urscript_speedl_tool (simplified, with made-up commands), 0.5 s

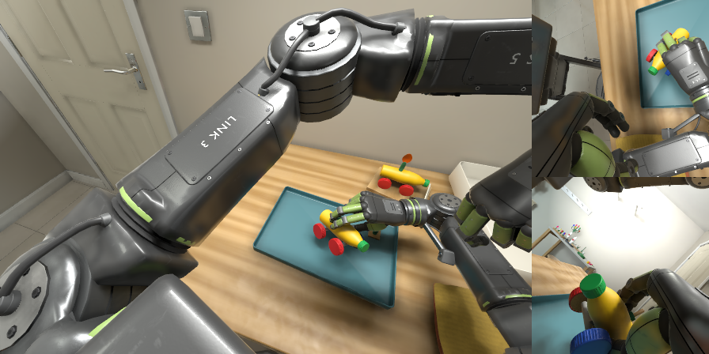R 181 462 308, -71 69 13, -70 -71 -7, 34, tips 16 21 124, 24 70 125, 6 70 125, -10 43 56, -22 42 51. L 327 271 178, 45 89 -3, 89 -44 15, 35, tips 15 -22 124, 24 -71 125, 7 -72 126, -10 -40 66, -21 -39 59. Base. Camera 1349, 0 69 72, 100 0 0

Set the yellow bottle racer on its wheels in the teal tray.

right: speedl(in_tool([-0.001, -0.003, -0.001, 0.00, 0.00, 0.00]), a=5)
right: rq_move(203)
right: set_thumb([0.000, 0.000, 0.000])
right: set_index([0.000, 0.000, 0.000])
right: set_middle([0.000, 0.000, 0.000])
right: set_ring([0.000, 0.000, 0.000])
right: set_little([0.000, 0.000, 0.000])
left: speedl(in_tool([0.000, 0.000, 0.000, 0.00, 0.00, 0.00]), a=5)
left: rq_move(163)
left: set_thumb([0.000, 0.000, 0.000])
left: set_index([0.000, 0.000, 0.000])
left: set_middle([0.000, 0.000, 0.000])
left: set_ring([0.000, 0.000, 0.000])
left: set_little([0.000, 0.000, 0.000])
set_base([0.000, 0.000, 0.000])
